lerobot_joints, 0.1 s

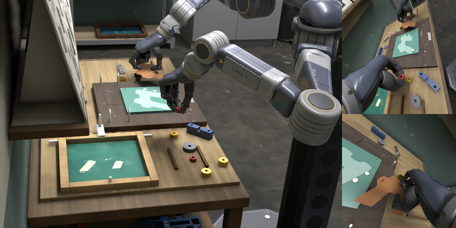R joints 72 86 -99 126 46 -72 72, 430 -254 59, 0 -1 -100, 98 -18 0, 17, tips 17 24 107, 17 68 108, 7 44 65, -10 40 59, -21 40 53. L joints 61 79 -80 116 89 -67 -7, 409 126 110, 0 1 -100, -50 87 1, 11, tips 15 -32 124, 24 -59 126, 6 -56 125, -10 -41 60, -21 -40 54. Torso joints 506. Base. Camera 733 1335 727, -22 -86 -46, -97 22 5
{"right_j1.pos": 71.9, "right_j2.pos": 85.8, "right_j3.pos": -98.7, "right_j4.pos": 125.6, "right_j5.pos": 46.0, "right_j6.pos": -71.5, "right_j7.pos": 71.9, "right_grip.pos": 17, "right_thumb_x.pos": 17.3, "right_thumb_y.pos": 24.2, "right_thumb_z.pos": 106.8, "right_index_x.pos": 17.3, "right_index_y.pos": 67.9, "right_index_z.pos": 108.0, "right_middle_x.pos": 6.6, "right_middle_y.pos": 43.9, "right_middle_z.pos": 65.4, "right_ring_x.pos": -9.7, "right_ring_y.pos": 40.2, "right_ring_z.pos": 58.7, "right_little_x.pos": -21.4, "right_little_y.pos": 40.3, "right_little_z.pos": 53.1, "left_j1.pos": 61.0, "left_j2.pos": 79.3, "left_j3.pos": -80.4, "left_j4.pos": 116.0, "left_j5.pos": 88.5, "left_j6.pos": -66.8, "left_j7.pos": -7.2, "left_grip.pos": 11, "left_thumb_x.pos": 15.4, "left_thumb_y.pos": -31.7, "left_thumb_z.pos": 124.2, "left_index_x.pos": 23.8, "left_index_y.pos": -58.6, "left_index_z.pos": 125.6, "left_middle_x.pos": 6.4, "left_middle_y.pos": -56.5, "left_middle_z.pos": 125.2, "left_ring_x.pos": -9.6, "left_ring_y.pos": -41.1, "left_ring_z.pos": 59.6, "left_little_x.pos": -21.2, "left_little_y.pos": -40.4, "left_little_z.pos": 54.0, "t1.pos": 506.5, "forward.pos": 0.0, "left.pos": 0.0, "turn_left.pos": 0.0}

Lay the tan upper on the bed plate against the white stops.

{"right_j1.pos": 55.6, "right_j2.pos": 84.3, "right_j3.pos": -97.2, "right_j4.pos": 123.3, "right_j5.pos": 44.2, "right_j6.pos": -80.9, "right_j7.pos": 82.2, "right_grip.pos": 2, "right_thumb_x.pos": 16.9, "right_thumb_y.pos": 27.1, "right_thumb_z.pos": 105.3, "right_index_x.pos": 18.2, "right_index_y.pos": 63.4, "right_index_z.pos": 106.5, "right_middle_x.pos": 6.6, "right_middle_y.pos": 43.9, "right_middle_z.pos": 64.4, "right_ring_x.pos": -9.9, "right_ring_y.pos": 40.3, "right_ring_z.pos": 58.5, "right_little_x.pos": -21.1, "right_little_y.pos": 40.6, "right_little_z.pos": 52.5, "left_j1.pos": 61.1, "left_j2.pos": 79.4, "left_j3.pos": -80.2, "left_j4.pos": 116.2, "left_j5.pos": 88.8, "left_j6.pos": -67.0, "left_j7.pos": -7.3, "left_grip.pos": 0, "left_thumb_x.pos": 16.0, "left_thumb_y.pos": -35.7, "left_thumb_z.pos": 123.2, "left_index_x.pos": 23.0, "left_index_y.pos": -54.8, "left_index_z.pos": 124.5, "left_middle_x.pos": 6.3, "left_middle_y.pos": -55.6, "left_middle_z.pos": 124.1, "left_ring_x.pos": -9.7, "left_ring_y.pos": -41.2, "left_ring_z.pos": 59.4, "left_little_x.pos": -20.9, "left_little_y.pos": -40.5, "left_little_z.pos": 53.9, "t1.pos": 505.4, "forward.pos": -0.1, "left.pos": 0.1, "turn_left.pos": 0.0}
